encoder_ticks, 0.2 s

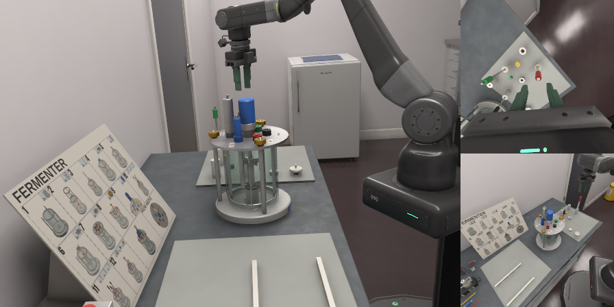R joints 61 42 53 0 85 8, 297 -564 254, 0 0 -100, -93 -36 0, 38. Torso joints 447. Base. Camera 985 719 512, -41 -85 -32, -89 46 -8
2743,2526,2650,2049,3014,2138,38,447,0,0,2048

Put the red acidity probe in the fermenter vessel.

2746,2531,2645,2048,3013,2135,38,447,0,0,2048
